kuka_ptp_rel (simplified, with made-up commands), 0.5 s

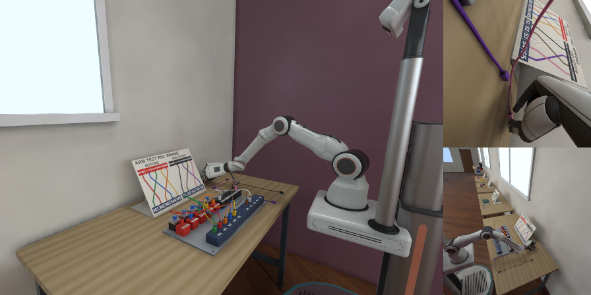R joints 15 60 77 -43 -39 -16, 924 -130 24, 74 -36 -57, 50 86 11, 8, tips 21 45 176, 23 88 178, 8 62 105, -14 57 93, -30 56 84. Torso joints 520. Base. Camera 69 1027 533, 52 -83 -19, -85 -53 2

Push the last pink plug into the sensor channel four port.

PTP_REL {A1 -0.08, A2 1.64, A3 -0.77, A4 1.22, A5 -0.51, A6 -1.10}
GRIP(1.1)
SET_thumb({thumb_x 0.2, thumb_y 5.7, thumb_z -1.3})
SET_index({index_x 1.6, index_y -6.3, index_z -2.0})
SET_middle({middle_x -0.3, middle_y 0.0, middle_z -4.1})
SET_ring({ring_x 0.1, ring_y 0.0, ring_z -3.9})
SET_little({little_x 0.2, little_y 0.1, little_z -3.0})
